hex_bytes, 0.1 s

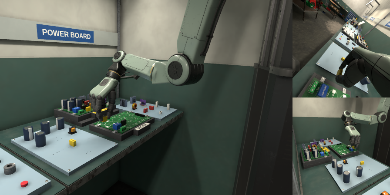R -166 282 772, -1 100 0, -60 0 -80, 9, tips 19 36 148, 21 75 150, 8 53 78, -13 50 70. Camera 370, 1 24 97, 100 -4 0

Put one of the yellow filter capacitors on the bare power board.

86F6E480C8077FE7EBFFF80080080080080080080180D7F380080A7EC
